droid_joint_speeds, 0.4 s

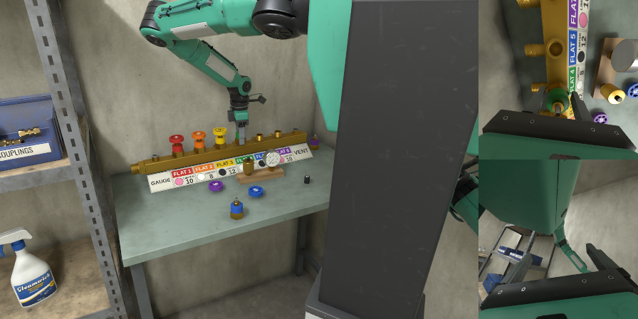R joints -39 1 -19 121 117 -88 49, 158 25 331, -13 79 60, 90 -16 41, 110. L joints 60 78 -97 92 81 -53 147, 447 569 107, 0 0 -100, -77 -63 0, 52. Torso joints 884. Base. Camera -581 -16 609, 77 45 -45, 49 -87 -2

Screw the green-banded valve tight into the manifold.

[0.00, 0.00, 0.00, 0.00, 0.00, 0.00, 0.00, 0.00, 0.00, 0.00, 0.00, 0.01, -0.01, -0.01, 0.03, 0.75, 0.000, 0.000, 0.000, 0.000]
